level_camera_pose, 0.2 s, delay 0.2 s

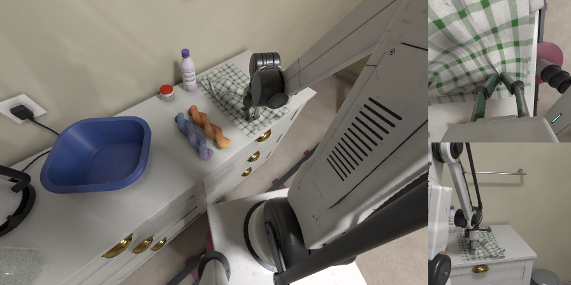R 151 554 455, 0 100 0, 63 0 -78, 9. Camera 1386, 0 86 52, 100 0 0
R538638364500600500563500422009

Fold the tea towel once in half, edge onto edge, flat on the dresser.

R537639364500600500563500422005
